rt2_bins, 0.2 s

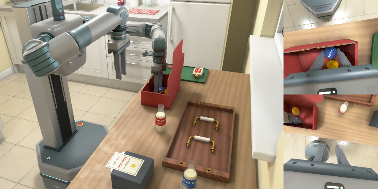R 528 -245 231, 0 1 -100, 0 -100 -1, 40. L 620 41 24, 0 0 -100, 0 100 0, 52. Base. Camera 966 -1162 714, -30 81 -50, 94 34 -1

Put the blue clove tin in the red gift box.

0 128 128 128 128 128 128 175 128 128 128 128 129 128 122 128 128 128
